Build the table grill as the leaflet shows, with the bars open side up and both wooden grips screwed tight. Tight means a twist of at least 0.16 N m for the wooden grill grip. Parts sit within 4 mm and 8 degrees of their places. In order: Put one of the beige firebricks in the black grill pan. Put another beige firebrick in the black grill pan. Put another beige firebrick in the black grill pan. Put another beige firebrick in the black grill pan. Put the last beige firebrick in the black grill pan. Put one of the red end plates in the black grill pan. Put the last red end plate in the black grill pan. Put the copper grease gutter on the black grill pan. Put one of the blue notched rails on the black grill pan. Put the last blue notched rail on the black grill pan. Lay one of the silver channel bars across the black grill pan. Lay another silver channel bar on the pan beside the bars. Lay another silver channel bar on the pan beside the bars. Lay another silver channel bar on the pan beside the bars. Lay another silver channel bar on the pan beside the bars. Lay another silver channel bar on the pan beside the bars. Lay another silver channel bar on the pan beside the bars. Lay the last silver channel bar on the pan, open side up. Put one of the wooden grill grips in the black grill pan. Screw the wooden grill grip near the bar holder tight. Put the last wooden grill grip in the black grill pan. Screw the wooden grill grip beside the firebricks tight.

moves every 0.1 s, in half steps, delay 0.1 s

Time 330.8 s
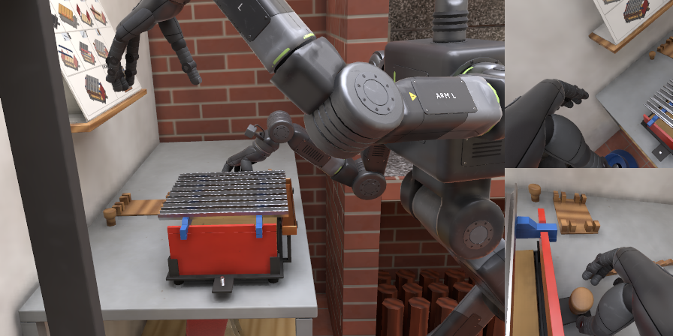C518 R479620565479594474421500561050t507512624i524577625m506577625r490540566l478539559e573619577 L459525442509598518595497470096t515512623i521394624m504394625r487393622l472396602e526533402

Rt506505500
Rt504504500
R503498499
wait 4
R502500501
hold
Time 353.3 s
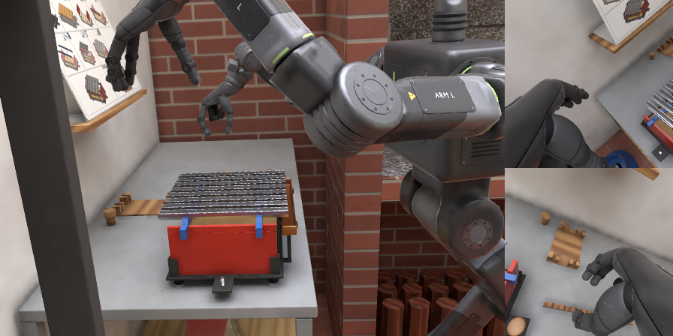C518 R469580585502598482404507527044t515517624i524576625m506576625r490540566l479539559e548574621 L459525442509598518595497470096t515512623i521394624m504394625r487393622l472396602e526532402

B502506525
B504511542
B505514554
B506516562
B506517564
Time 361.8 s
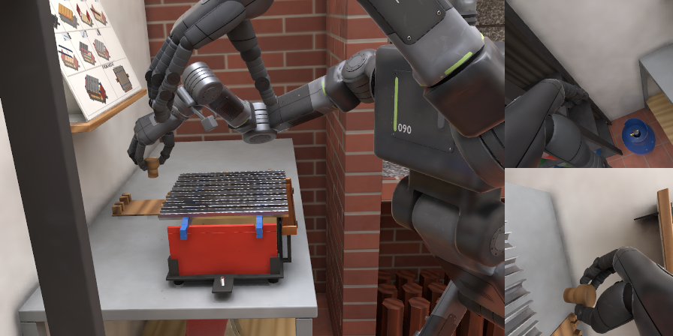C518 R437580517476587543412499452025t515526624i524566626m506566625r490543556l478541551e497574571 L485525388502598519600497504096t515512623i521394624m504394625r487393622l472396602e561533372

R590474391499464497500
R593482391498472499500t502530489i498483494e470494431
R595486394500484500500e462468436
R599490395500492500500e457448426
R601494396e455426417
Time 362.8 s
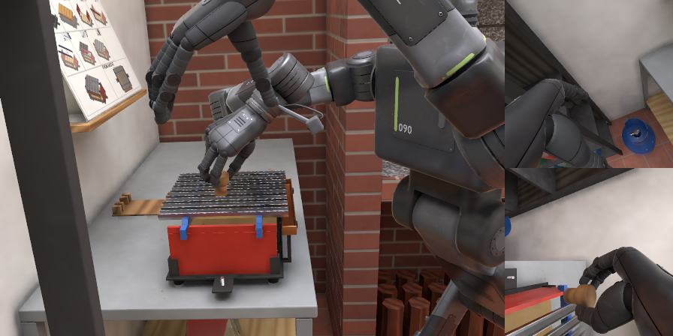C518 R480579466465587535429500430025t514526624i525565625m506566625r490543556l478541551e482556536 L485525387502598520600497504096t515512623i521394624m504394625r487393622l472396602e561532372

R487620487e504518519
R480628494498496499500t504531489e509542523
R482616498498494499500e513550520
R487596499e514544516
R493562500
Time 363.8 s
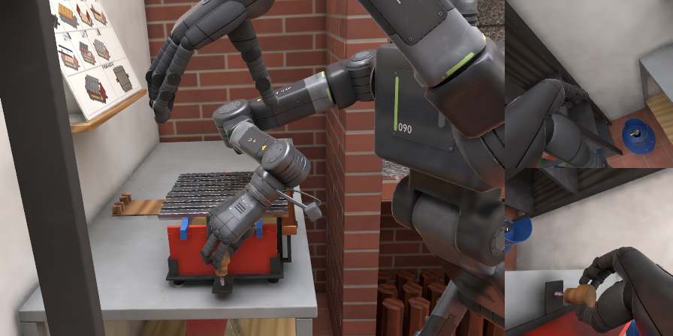C518 R476615463464588533432500427025t514526624i525565625m506566625r490543556l478541551e485566540 L485525387502598520600497504096t515512623i521394624m504394625r487393622l472396602e561532372

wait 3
R501498503
hold
Rt505531489i496483495
hold
hold
R502500501498498499500
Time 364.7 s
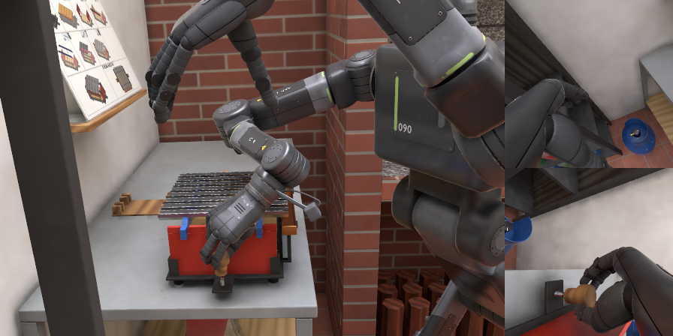C518 R476615463464588533432500427025t515526624i524566626m506566625r490543556l478541551e485566540 L485525387502598520600497504096t515512623i521394624m504394625r487393622l472396602e561532372

R502504501496498500500
R502504504494498498500
R502504504494498498500
R501504503
R499506502
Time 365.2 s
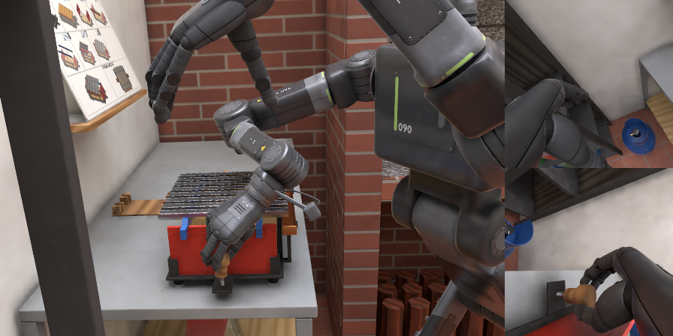C518 R476616463465589530433498426025t515526624i523566626m506566625r490543556l478541551e485567543 L485525387502598520600497504096t515512623i521394624m504394625r487393622l472396602e561532372

hold
R502500504
R505500503
R506502502
R506502499
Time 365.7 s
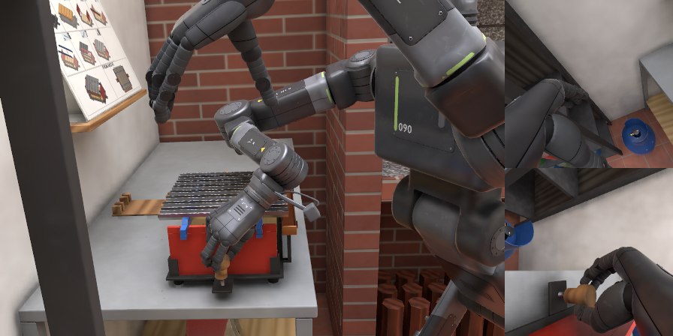C518 R476617463465589529433498426025t515526624i523566626m506566625r490543556l478541551e485567543 L485525387502598520600497504096t515512623i521394624m504394625r487393622l472396602e561532372

R504502498
R501502498t503531489i498483494
R498504499
R499506502498500499500
R501506503
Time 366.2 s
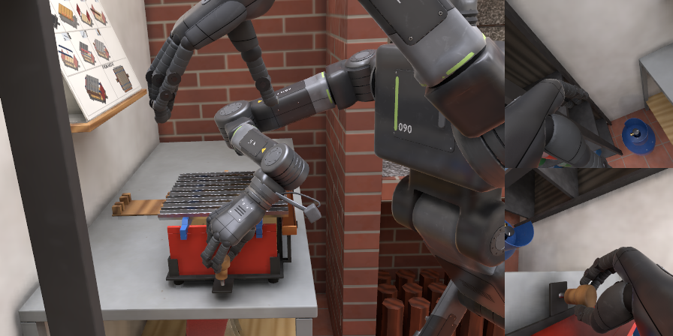C518 R476617463465589529433498426025t514525624i523565625m505566625r490543556l478541551e485567543 L485525387502598520600497504096t515512623i521394624m504394625r487393622l472396602e561532372

R502506504
hold
hold
R501504503
R501500503
R501496503
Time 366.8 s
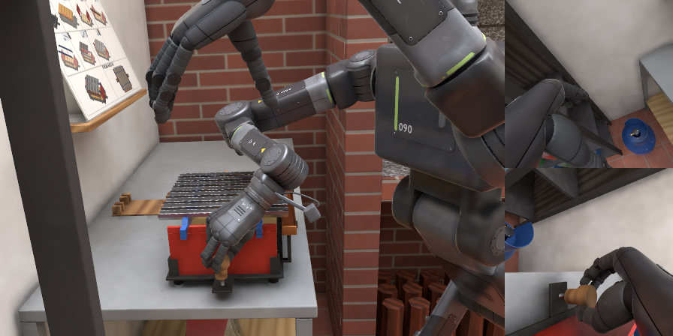C518 R476617463465589528433497426025t514525624i523565625m505566625r490543556l478541551e485567543 L485525387502598520600497504096t515512623i521394624m504394625r487393622l472396602e561532372

R503492502
R502488501
R502488501
R502492501
hold
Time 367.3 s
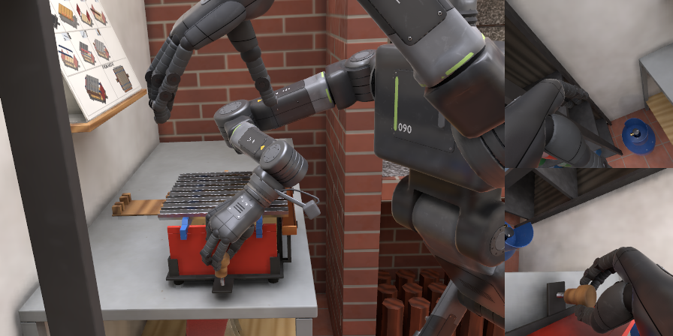C518 R476615463465589528433498426025t514525624i524565625m505566625r490543556l478541551e485567543 L485525387502598520600497504096t515512623i521394624m504394625r487393622l472396602e561532372

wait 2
R500500500498500499500
R500500500498500496500
R499502502498502496500
R500502500498502496500
R500504500498500496500
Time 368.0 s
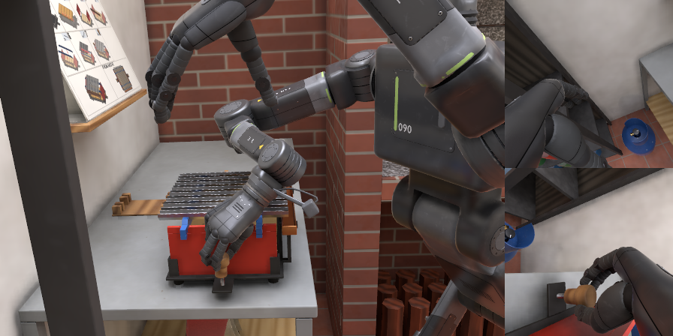C518 R476616463467590527433498426025t514525624i524565625m505566625r490543556l478541551e485567544 L485525387502598520600497504096t515512623i521394624m504394625r487393622l472396602e561532372

R499504502
R501502503
R504500505
R505500503
R506502502
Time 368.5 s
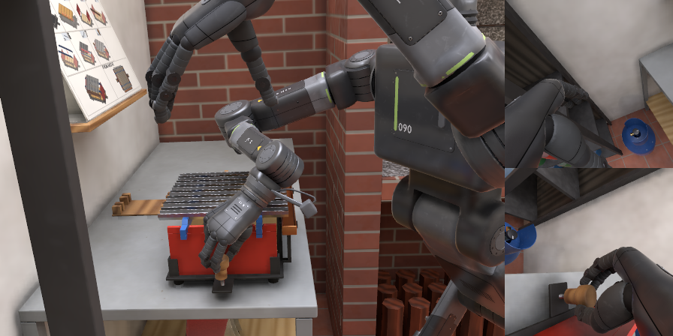C518 R476617463468591527433498426025t514525624i524565625m505566625r490543556l478541551e486567545 L485525387502598520600497504096t515512623i521394624m504394625r487393622l472396602e561532372

R504500498
R502500497
R499498497
R498500499
R499500502
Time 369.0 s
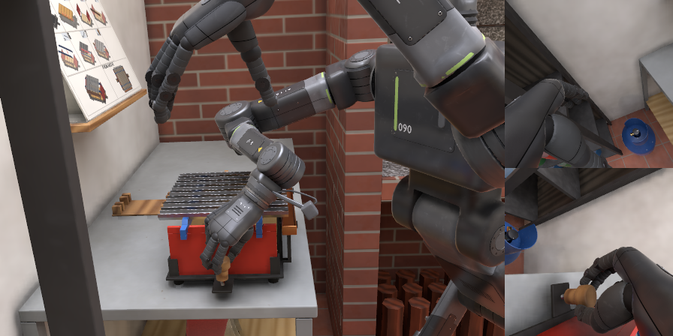C518 R476617463469591527433499426025t514525624i524565625m506566625r490543556l478541551e486568544 L485525387502598520600497504096t515512623i521394624m504394625r487393622l472396602e561532372

R501502503
hold
hold
hold
R502504501
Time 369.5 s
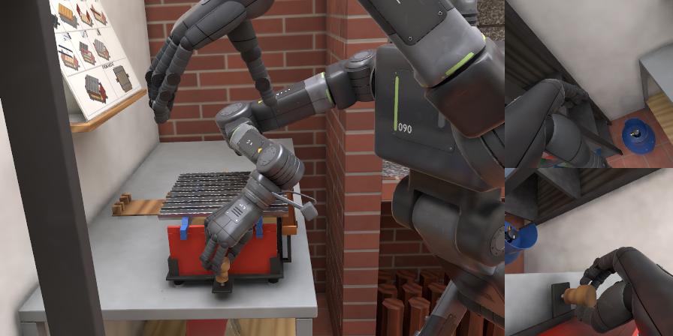C518 R476618463469591527433498426025t514525624i524565625m506566625r490543556l478541551e486568544 L485525387502598520600497504096t515512623i521394624m504394625r487393622l472396602e561532372

R502508501
R502510501
R502508501500504500500
R500504500499522502500e499506476
R498500499499542502500
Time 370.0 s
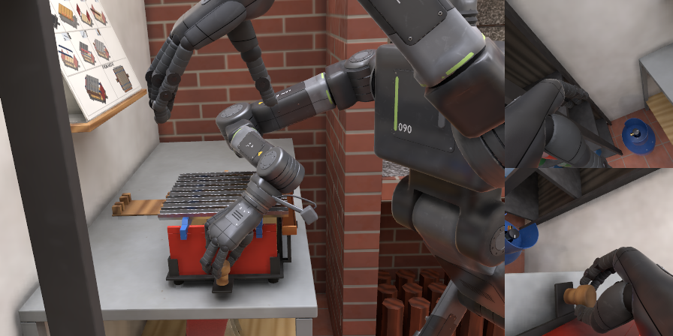C518 R476620463469591527431498428025t514525624i524565625m506566625r490543556l478541551e486569543 L485525387502598520600497504096t515512623i521394624m504394625r487393622l472396602e561532372

R497500498500562500500
R497500498500574500500
R497500498500578500500e513528419
R497502498500580500500e497482418
R496502500500580500500t506532488e482426416
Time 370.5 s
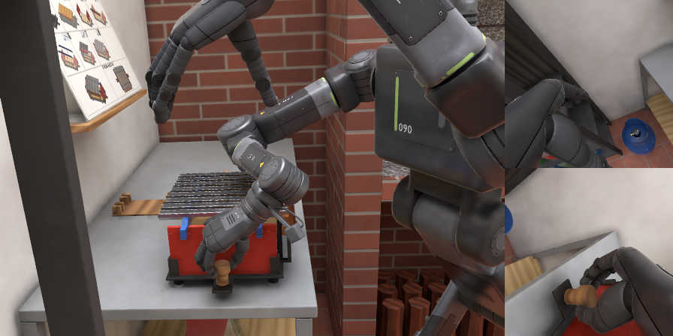C518 R476620463486591538405498469025t513525624i524565625m506566625r490543556l478541551e488575529 L485525387502598520600497504096t515512623i521394624m504394625r487393622l472396602e561533372

R496500502502580501500e481402417
R496500502502580501500e491414424
R496500502500580500500e501438434
R498500503500580500500e508456446
R498500503498578499500e510468454
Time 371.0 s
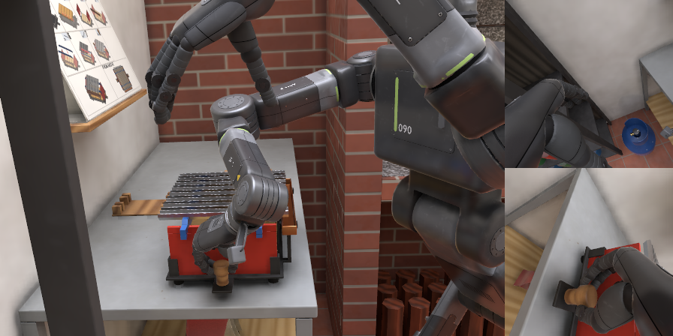C518 R475620463515591538409498542025t513526624i524565625m506566625r490543556l478541551e486555508 L485525387502598520600497504096t515512623i521394624m504394625r487393622l472396602e561533372

R500500504498572499500e509478463
R501500503498558499500e507488474
R502500501500536500500
Rt507531488i497483494
hold
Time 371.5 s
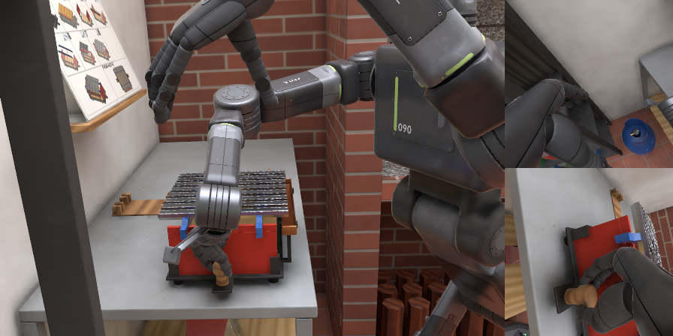C518 R474620463531591527439497579025t513526624i524565625m506567625r490543556l478541551e487552503 L485525387502598520600497504096t515512623i521394624m504394625r487393622l472396602e561533372

hold
Rt503516496i499491497m500491497
Rt499500500i500499500m500499500
Rt499499500i501500500m500501500
Rt500498500i500501500m500501500
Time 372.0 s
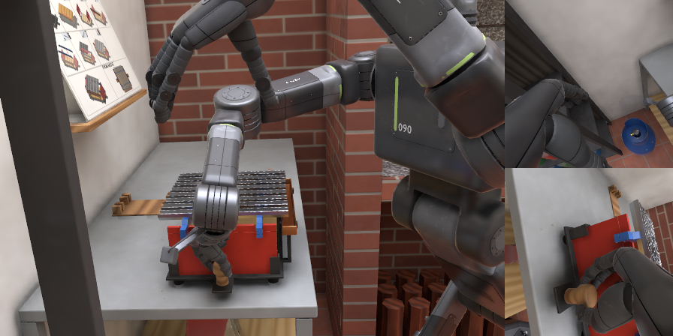C518 R475620463531591527439497579028t513525624i524568626m505569626r490543556l478541551e487552503 L485525387502598520600497504096t515512623i521394624m504394625r487393622l472396602e561532372

Rt500498500i500501500m500501500
Rt500497500i499502500m500501500
Rt501493500i499508499m500507499r500498504l500499503
Rt501493500i500510499m501509499
Rt501495500i500507499r500498507l501498506
Ri500502500m501501500r500500504l501499504
